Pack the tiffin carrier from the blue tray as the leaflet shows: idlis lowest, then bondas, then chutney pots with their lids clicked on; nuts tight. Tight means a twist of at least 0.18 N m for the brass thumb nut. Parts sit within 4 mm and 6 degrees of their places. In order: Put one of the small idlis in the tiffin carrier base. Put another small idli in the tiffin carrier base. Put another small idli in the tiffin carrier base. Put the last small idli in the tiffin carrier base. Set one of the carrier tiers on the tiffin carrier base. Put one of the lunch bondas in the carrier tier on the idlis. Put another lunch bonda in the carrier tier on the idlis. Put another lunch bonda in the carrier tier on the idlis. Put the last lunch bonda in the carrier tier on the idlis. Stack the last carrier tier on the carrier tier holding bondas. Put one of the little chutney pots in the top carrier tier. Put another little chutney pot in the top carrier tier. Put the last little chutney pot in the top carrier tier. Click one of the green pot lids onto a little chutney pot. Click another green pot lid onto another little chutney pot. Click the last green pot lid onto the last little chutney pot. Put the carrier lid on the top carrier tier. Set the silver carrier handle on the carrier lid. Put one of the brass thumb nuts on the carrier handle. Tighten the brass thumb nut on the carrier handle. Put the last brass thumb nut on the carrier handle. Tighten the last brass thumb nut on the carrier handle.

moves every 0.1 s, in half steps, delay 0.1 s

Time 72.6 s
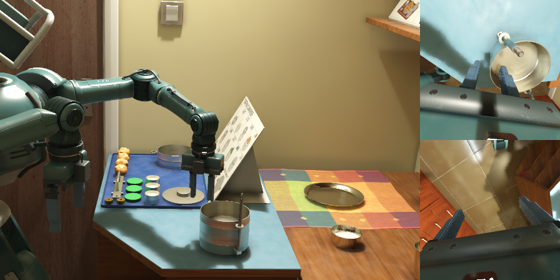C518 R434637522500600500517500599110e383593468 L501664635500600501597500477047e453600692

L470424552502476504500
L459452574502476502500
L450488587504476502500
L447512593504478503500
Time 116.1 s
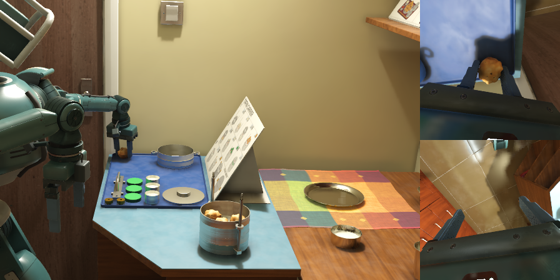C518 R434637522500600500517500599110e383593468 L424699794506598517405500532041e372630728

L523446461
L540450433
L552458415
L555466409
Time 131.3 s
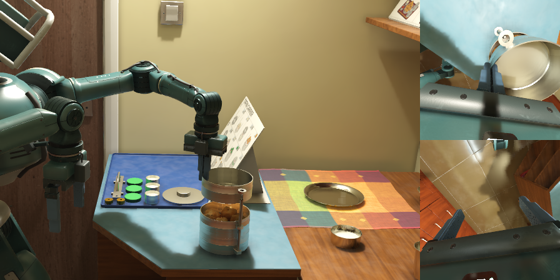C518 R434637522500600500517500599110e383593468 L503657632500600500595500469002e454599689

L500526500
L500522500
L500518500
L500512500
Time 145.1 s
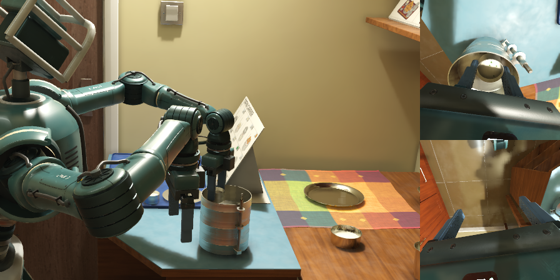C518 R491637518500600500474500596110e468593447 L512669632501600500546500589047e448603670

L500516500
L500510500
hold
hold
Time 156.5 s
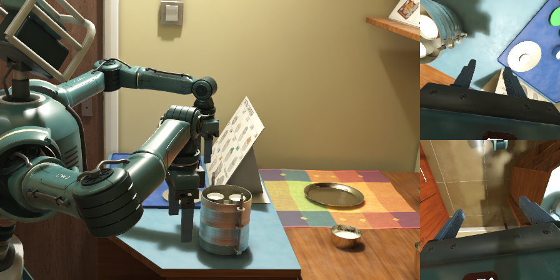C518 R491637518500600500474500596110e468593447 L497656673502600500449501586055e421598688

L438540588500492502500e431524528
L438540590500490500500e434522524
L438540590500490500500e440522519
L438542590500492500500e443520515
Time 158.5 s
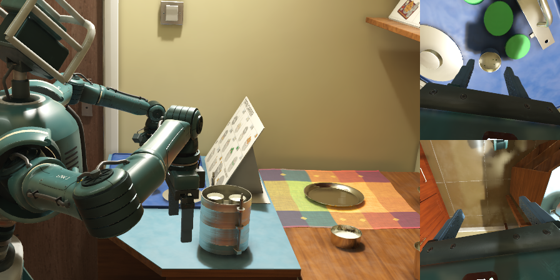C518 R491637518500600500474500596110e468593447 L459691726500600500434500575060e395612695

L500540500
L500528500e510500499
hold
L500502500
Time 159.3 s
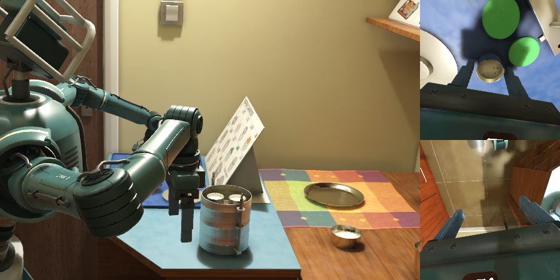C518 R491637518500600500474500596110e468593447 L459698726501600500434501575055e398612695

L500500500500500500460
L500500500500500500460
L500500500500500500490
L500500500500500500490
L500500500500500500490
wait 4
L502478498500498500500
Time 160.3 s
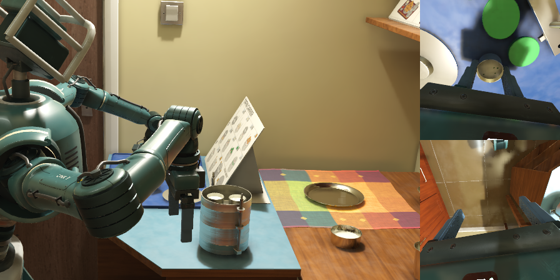C518 R491637518500600500474500596110e468593447 L459698726501600500434500575047e397612695

L507454489
L520438465500494500500
L531436440500488500500
L541440425500484500500
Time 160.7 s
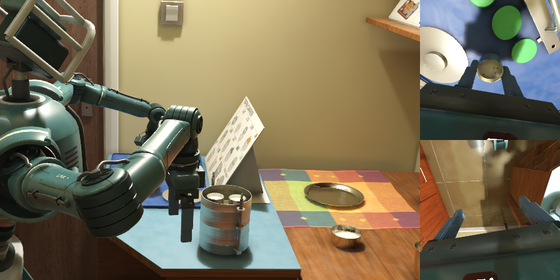C518 R491637518500600500474500596110e468593447 L463686719501600500431500572047e395610695

L544446418500484500500
L546450414500484500500
L546450414498484500500e532482496
L546450414498484500500e535474494
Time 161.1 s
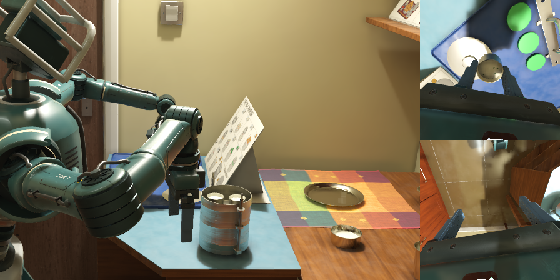C518 R491637518500600500474500596110e468593447 L473675701501600500422500563047e399607695

L544450416500484500500e541480493
L544450416500484500500e543482491
L544452416498484500500e549480488
L546452414498482500500e554476483
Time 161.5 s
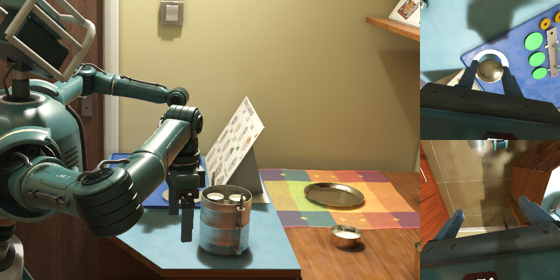C518 R491637518500600500474500596110e468593447 L483664683501600500415501553047e408602693

L546450414500482500500e558472479
L546450414500484500500
L544450416498484500500
L546452416498484500500
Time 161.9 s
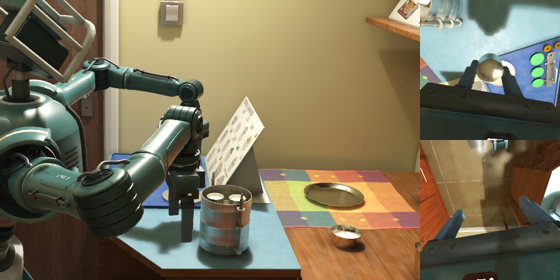C518 R491637518500600500474500596110e468593447 L493654665500600499409500542047e421597688

L546454414500484498500
L547466410500484498500e565474456
L549480407500484500500e570476447
L551494407500484500500e568484443
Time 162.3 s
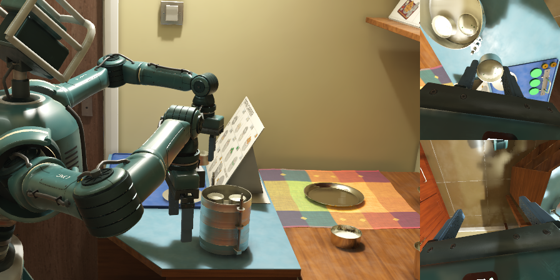C518 R491637518500600500474500596110e468593447 L503646646500600499405500531047e435591679

L551506405500482500500e567496439
L549516407500484498500e563502438
L546524414500486498500e559506436
L538530429500488500500
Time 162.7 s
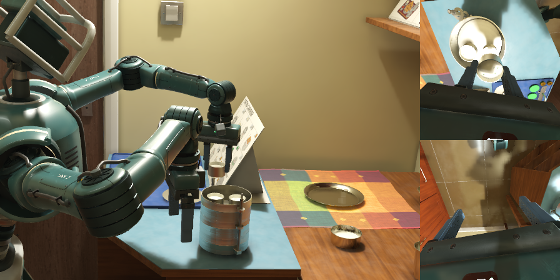C518 R491637518500600500474500596110e468593447 L514649627500600500402500519047e449591665

L530532446500490500500
L518530466500492498500
L508522483
L503512494
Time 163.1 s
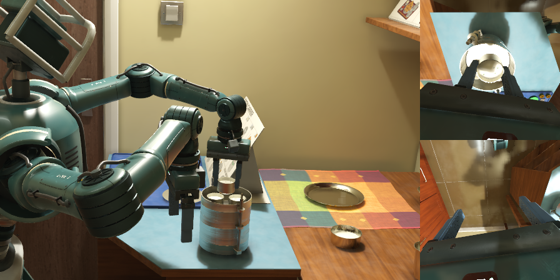C518 R491637518500600500473500596110e468593447 L518655618500600500401501514047e455594659

hold
hold
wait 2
L500520500
L500540500
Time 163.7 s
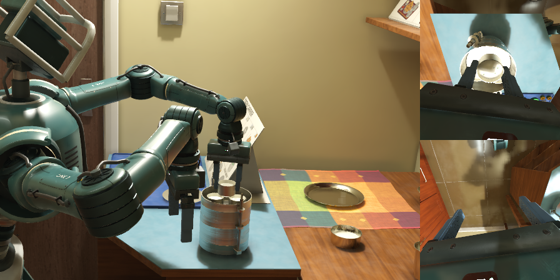C518 R491637518500600500474500596110e468593447 L519656618501600500401501514047e455595659

L500554500
L500556500
L500546500e502516500
L500532500
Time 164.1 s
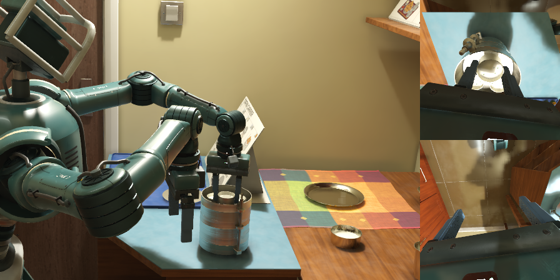C518 R491637518500600500474500596110e468593447 L519667618500600500401500514047e456600659

L500522498
L500518500
hold
L500502500
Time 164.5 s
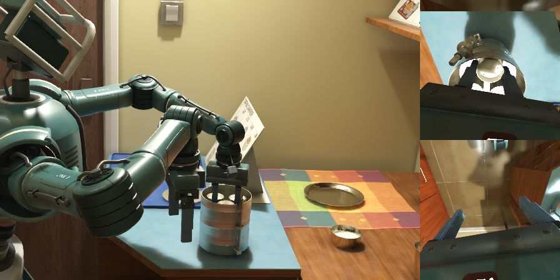C518 R491637518500600500474500596110e468593447 L519672618500600500401500514047e457602658

hold
hold
L500500500500500500510
L500500500500500500508
hold
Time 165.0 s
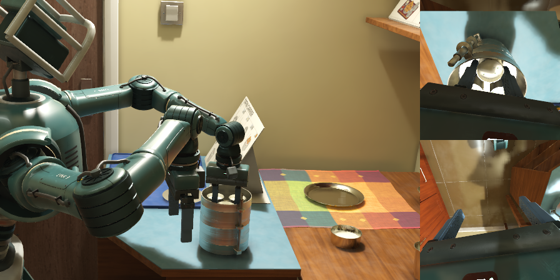C518 R491637518500600500474500596110e468593447 L519672618501600500401501514054e457602658

hold
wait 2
L500476500
L500448500
L500418502
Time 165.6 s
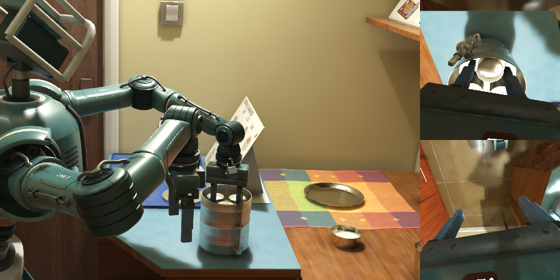C518 R491637518500600500474500596110e468593447 L519669618501600500401501514055e456600659

L495404509e487452506
L476418533500506500500e469456530
L453448560500512500500e451472558
L439476580498514500500e436488574
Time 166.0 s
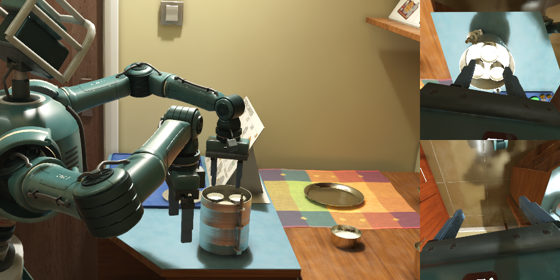C518 R491637518500600500474500596110e468593447 L515651623501600500401501517055e449591665

L434494587500514502500
L430502589500516502500
L432504589500516502500
L432512591500516500500
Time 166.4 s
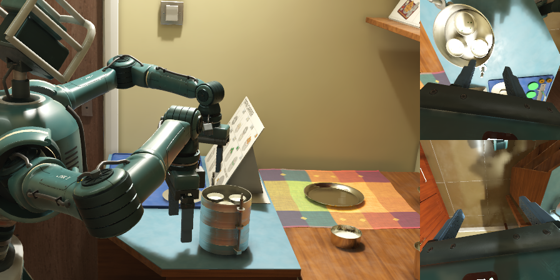C518 R491637518500600500474500596110e468593447 L501650641501600499404501528055e433593681

L434524587500516500500e416516553
L436534584500516502500
L437538582500516502500
L436544584500514502500
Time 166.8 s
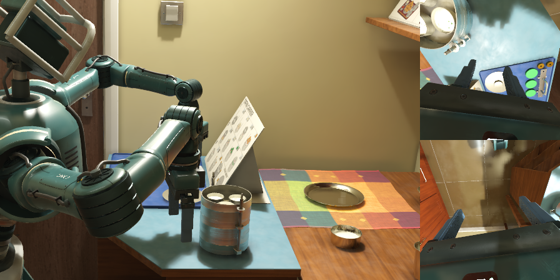C518 R491637518500600500474500596110e468593447 L486655659501600499408501539055e415598690

L436542584500514500500
L437542582502516500500
L437542582502516502500
L437542582500516502500
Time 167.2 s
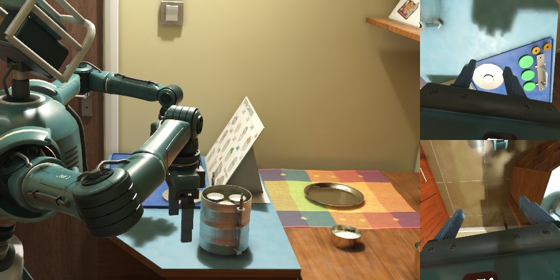C518 R491637518500600500474500596110e468593447 L472664677501600500413501549055e397604695

L436542584500516500500
L438540584500514500500
L438540584502514500500
L439540582502516500500
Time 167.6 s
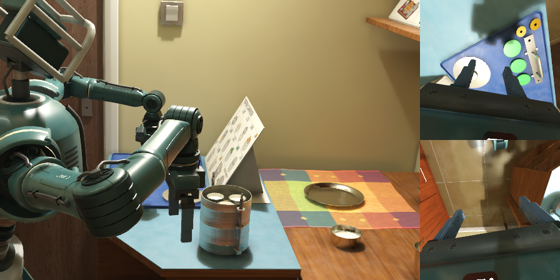C518 R491637518500600500474500596110e468593447 L459673695501600499419501558055e382609694

L439542578500516502500
L450542567500512502500
L464540549500508500500
L477536529502506500500
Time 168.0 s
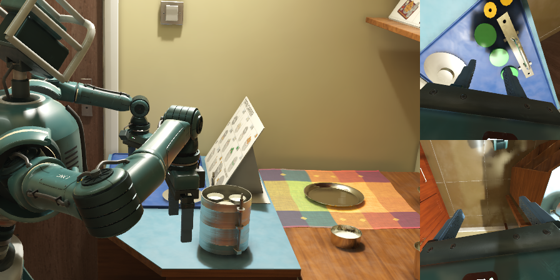C518 R491637518500600500474500596110e468593447 L447682710500600499425501566055e375611693

L488528514
L495514505
L500504502
hold
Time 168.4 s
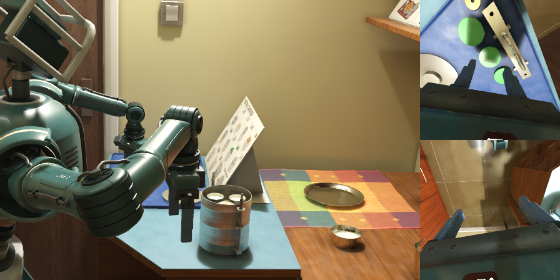C518 R491637518500600500474500596110e468593447 L444687713501600500427500568055e374611693

hold
L500522498500500500510
L500544498
L500554500
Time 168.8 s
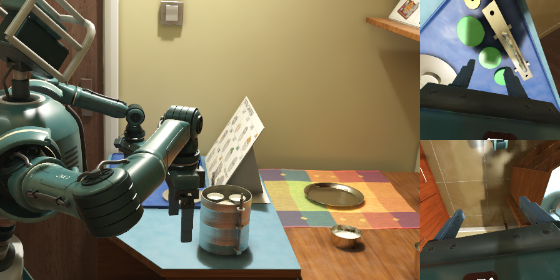C518 R491637518500600500474500596110e468593447 L444692712500600500427500568065e376611693

L500550500
L500540500
L498528500
hold
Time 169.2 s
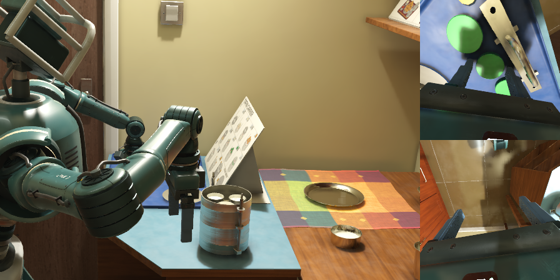C518 R491637518500600500474500596110e468593447 L444700713500600500426500568065e379612694

L500502500
L502500500
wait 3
L500500500500500500460
L500500500500500500460
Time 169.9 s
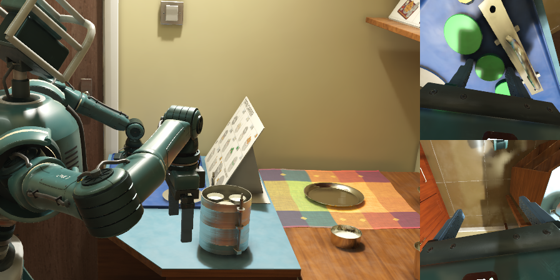C518 R491637518500600500474500596110e468593447 L444701713501600500426500568065e380612694

L500500500500500500460
L500500500500500500460
L500500500500500500490
L500500500500500500490
L500500500500500500490
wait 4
L500476500
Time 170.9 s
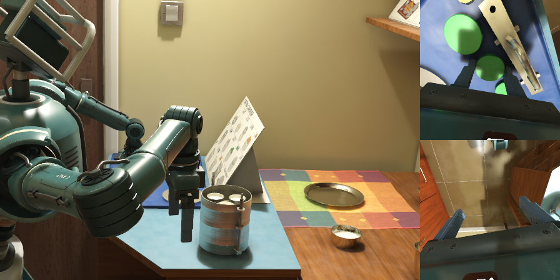C518 R491637518500600500474500596110e468593447 L444701713501600500426500568055e380612694

L500448500
L503420496
L510408485498498500500
L530416462498494500500
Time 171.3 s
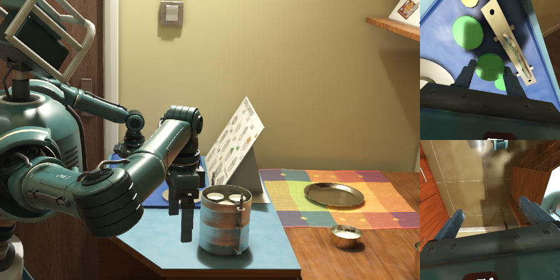C518 R491637518500600500474500596110e468593447 L445688712501600500426500568055e375611693

L549436438500490502500
L559450422500488502500
L561458418500486500500
L563460418498486500500
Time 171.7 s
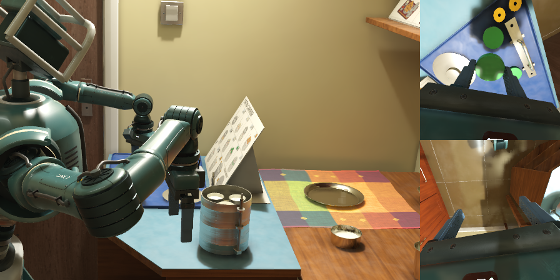C518 R491637518500600500474500596110e468593447 L455675699500600500422500562055e382610694

L565460418498488500500
L565460418500488500500e572480497
L563460418500486500500e574474495
L561460418500486500500
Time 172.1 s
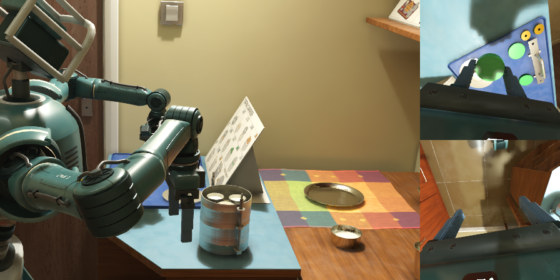C518 R491637518500600500474500596110e468593447 L469666681500600500416500554055e397606695

L561460418500488500500
L563460418500488498500
L565460418498486498500
L563460418498486500500
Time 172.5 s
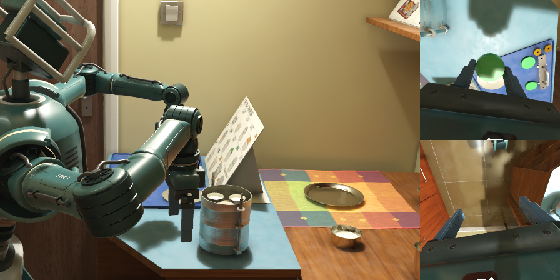C518 R491637518500600500474500596110e468593447 L483658664500600500411500546055e415602691

L563462418500488500500e586474459
L564470416500488498500e581470454
L566478413500486498500
L566490413500486500500
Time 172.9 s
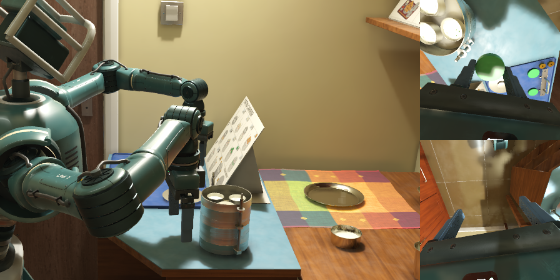C518 R491637518500600500474500596110e468593447 L497650646500600500407500537055e433596681

L566498413500488500500
L566500415500488498500
L563504418500488498500
L552514431500490498500
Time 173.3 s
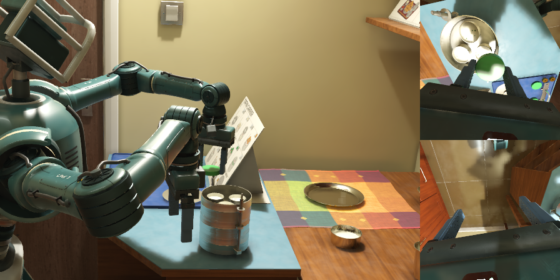C518 R491637518500600500474500596110e468593447 L511649628500600500404500527055e450596667

L540524449500492498500e540508449
L525528471e521508471
L510526487e510508487
L503516496
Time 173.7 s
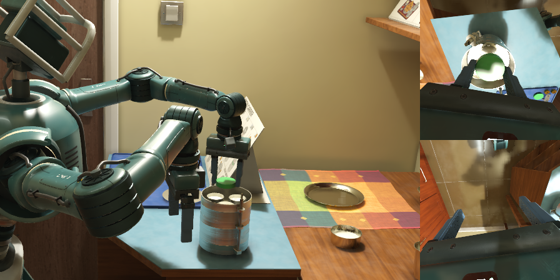C518 R491637518500600500474500596110e468593447 L518654619500600500403500523055e455598659

L500506500500500500500
hold
hold
hold
L500522500
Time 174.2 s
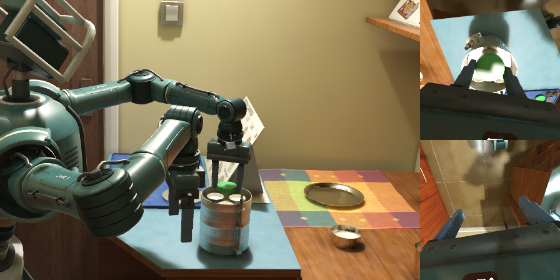C518 R491637518500600500474500596110e468593447 L519656618500600500403500523055e456598659

L500544500
L500552500498500500500
L500542500
L500532500
